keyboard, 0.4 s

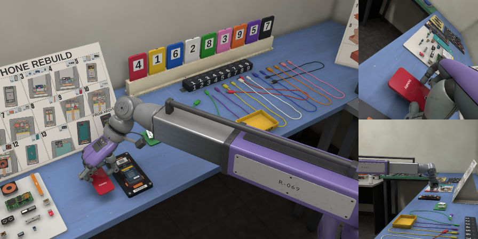R -201 816 723, -2 100 -1, -83 -2 -55, 18, tips 18 21 106, 17 76 106, 7 33 70, -8 29 64, -17 31 57. Base. Camera 851, 2 63 78, 100 -3 0

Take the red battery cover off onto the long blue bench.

> a14 f28 s8 x15
